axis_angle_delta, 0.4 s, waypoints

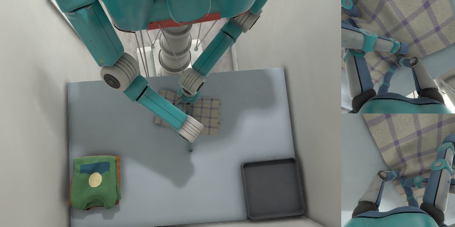R 397 -29 813, -13 -2 -99, -9 100 0, 1, tips 0 -6 123, 96 0 108, 0 9 123, -99 0 106. L 291 2 815, 12 -2 -99, -23 -97 0, 1, tips 0 6 123, 97 0 108, 0 -8 123, -98 0 107. Base. Camera 482 -100 1932, -13 2 -99, 16 99 0

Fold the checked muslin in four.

right position: 0.0 -0.1 2.1; rotation: -0.85 0.40 -0.34 0.1; gripper: 0.0; thumb: 0.0 0.4 -0.2; index: 0.3 0.0 -0.4; middle: 0.0 -0.6 -0.3; ring: 0.0 0.0 0.0
left position: 0.1 0.0 2.3; gripper: 0.0; thumb: 0.0 -0.4 -0.3; index: 0.3 0.0 -0.4; middle: 0.0 0.6 -0.3; ring: 0.0 0.0 0.0
